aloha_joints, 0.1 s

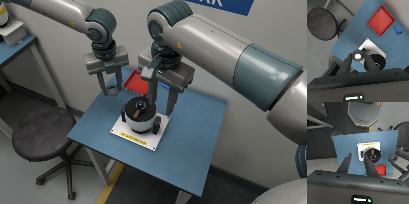R joints 112 20 -95 100 -69 89 -100, 549 -28 282, -1 -1 -100, 0 100 -1, 48. L joints 118 37 -120 112 -73 71 128, 559 190 180, 0 0 -100, 88 -48 0, 45. Torso joints 669. Base. Camera 240 -208 766, 50 34 -80, 60 -80 4
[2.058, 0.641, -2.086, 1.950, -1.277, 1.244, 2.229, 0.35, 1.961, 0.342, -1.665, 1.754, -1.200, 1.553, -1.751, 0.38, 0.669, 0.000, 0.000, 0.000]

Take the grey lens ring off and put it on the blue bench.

[2.000, 0.750, -2.147, 2.011, -1.397, 1.203, 2.085, 0.28, 1.905, 0.203, -1.691, 1.624, -1.249, 1.506, -1.750, 0.38, 0.669, 0.000, 0.000, 0.000]
